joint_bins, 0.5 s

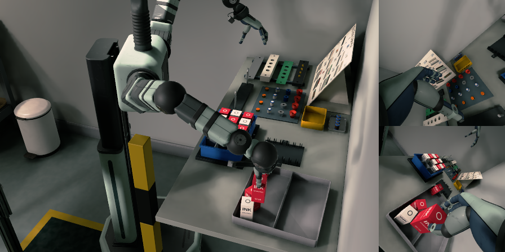R joints 141 49 -5 66 -7 -77 -106, 487 -455 203, -1 0 -100, 20 98 0, 22, tips 13 15 104, 13 62 105, 6 37 53, -9 36 47. L joints 171 36 34 118 52 -19 -19, 476 226 341, -1 0 -100, -100 0 1, 81, tips 13 10 103, 18 -89 104, 3 -89 105, -11 -90 102. Torso joints 762. Base. Camera 392 -1400 1076, -10 81 -58, 99 10 -3

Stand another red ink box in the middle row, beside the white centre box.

115 127 138 118 128 125 130 21 128 125 129 127 130 128 128 128 128 128 128 128 120 125 127 120 125 129 125 255 128 128 128 128 128 128 128 128 128 128 128 128 128 32 126 128
